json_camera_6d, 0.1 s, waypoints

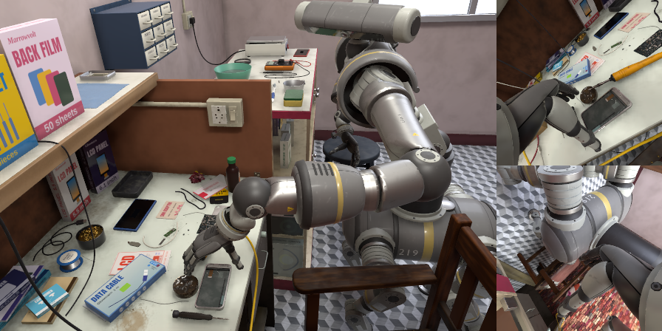R 365 -22 1432, -59 67 -44, 80 55 -23, 81, tips 13 -10 103, 18 89 104, 3 90 105, -11 90 102, -24 88 86. L -67 202 750, 10 86 50, 99 -2 -16, 81, tips 13 10 103, 18 -89 104, 3 -89 105, -11 -90 102, -24 -88 86. Camera 1386, -6 -86 -50
{"right": {"position": [0.365, -0.022, 1.432], "rotation": [-0.089, 0.488, 0.868, 0.800, 0.554, -0.230], "gripper": 0.081, "thumb": [0.013, -0.010, 0.103], "index": [0.018, 0.089, 0.104], "middle": [0.003, 0.090, 0.105], "ring": [-0.011, 0.090, 0.102], "little": [-0.024, 0.088, 0.086]}, "left": {"position": [-0.067, 0.202, 0.750], "rotation": [0.131, -0.512, 0.849, 0.986, -0.021, -0.165], "gripper": 0.081, "thumb": [0.013, 0.010, 0.103], "index": [0.018, -0.089, 0.104], "middle": [0.003, -0.089, 0.105], "ring": [-0.011, -0.090, 0.102], "little": [-0.024, -0.088, 0.086]}}

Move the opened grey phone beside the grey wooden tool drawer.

{"right": {"position": [0.329, 0.060, 1.346], "rotation": [-0.006, 0.478, 0.878, 0.676, 0.649, -0.348], "gripper": 0.081, "thumb": [0.013, -0.010, 0.103], "index": [0.018, 0.089, 0.104], "middle": [0.003, 0.090, 0.105], "ring": [-0.011, 0.090, 0.102], "little": [-0.024, 0.088, 0.086]}, "left": {"position": [-0.071, 0.219, 0.750], "rotation": [0.125, -0.509, 0.852, 0.989, -0.004, -0.147], "gripper": 0.081, "thumb": [0.013, 0.010, 0.103], "index": [0.018, -0.089, 0.104], "middle": [0.003, -0.089, 0.105], "ring": [-0.011, -0.090, 0.102], "little": [-0.024, -0.088, 0.086]}}
